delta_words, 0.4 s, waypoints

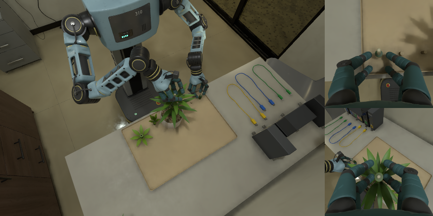R 69 615 339, 64 74 -21, -32 0 -95, 19, tips 19 -18 131, 19 18 131, -19 17 131, -19 -17 131. L 226 876 498, 22 87 -44, -90 0 -44, 29, tips 18 23 131, 19 -23 131, -19 -23 131, -19 22 131. Base. Camera 908, 1 91 42, 100 -1 0

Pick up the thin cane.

R right 0 tipaway 0 open 11t500494500i500506500m500505499r500495499 L close 29t500477493i500531489m500532488r500470489 B500500500
